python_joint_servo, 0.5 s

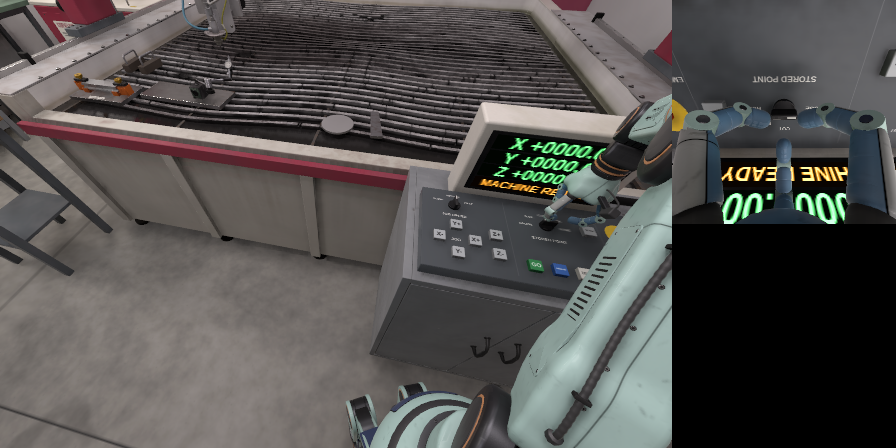R joints 52 34 79 7 61 -91, 349 -453 993, 0 0 -100, 81 58 0, 33, tips 0 -25 132, 22 12 132, -21 12 133. Torso joints 269. Base. Head -12 52. Camera 47 194 1512, 60 -13 -79, -21 -98 0
arm.servo_j([0.908, 0.601, 1.386, 0.128, 1.072, -1.583])
arm.gripper.move(0.033)
arm.move_thumb(0.000, -0.025, 0.132)
arm.move_index(0.022, 0.012, 0.132)
arm.move_middle(-0.021, 0.012, 0.133)
torso.move(0.269)
base.move(0.000, 0.000, 0.000)
head.move(-0.209, 0.907)

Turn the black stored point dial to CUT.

arm.servo_j([0.907, 0.603, 1.384, 0.130, 1.064, -1.583])
arm.gripper.move(0.034)
arm.move_index(0.022, 0.012, 0.133)
arm.move_middle(-0.022, 0.012, 0.133)
head.move(-0.209, 0.904)
